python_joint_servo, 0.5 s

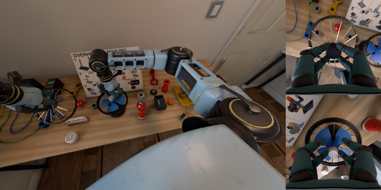R joints 82 26 -83 95 -97 94 45, 469 -62 946, 0 0 -100, -92 -40 0, 39, tips 19 -28 131, 19 28 131, -19 19 131, -19 -20 131. L joints 84 56 -72 118 -105 90 -36, 497 197 1038, 37 -3 -93, -9 -100 0, 13, tips 20 14 129, 19 -15 130, -19 -16 130, -19 16 130. Torso joints 696. Base. Head -31 54. Camera 116 -38 1386, 50 -30 -81, -52 -85 0
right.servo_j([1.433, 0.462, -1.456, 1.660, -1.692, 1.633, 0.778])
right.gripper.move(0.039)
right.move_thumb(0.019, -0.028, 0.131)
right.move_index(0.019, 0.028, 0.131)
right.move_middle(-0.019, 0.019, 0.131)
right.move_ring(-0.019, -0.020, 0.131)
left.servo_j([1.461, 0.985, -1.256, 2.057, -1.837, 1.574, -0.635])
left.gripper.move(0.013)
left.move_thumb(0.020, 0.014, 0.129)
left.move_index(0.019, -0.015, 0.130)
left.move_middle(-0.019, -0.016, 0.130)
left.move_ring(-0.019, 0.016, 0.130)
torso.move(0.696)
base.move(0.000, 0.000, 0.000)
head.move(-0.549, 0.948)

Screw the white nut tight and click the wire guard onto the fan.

right.servo_j([1.423, 0.479, -1.452, 1.700, -1.697, 1.637, 1.245])
right.move_middle(-0.019, -0.005, 0.120)
right.move_ring(-0.019, 0.005, 0.120)
left.servo_j([1.458, 0.986, -1.258, 2.059, -1.841, 1.571, -0.634])
left.gripper.move(0.000)
left.move_thumb(0.018, -0.007, 0.119)
left.move_index(0.019, 0.019, 0.109)
left.move_middle(-0.019, 0.019, 0.108)
left.move_ring(-0.019, -0.018, 0.109)
torso.move(0.698)
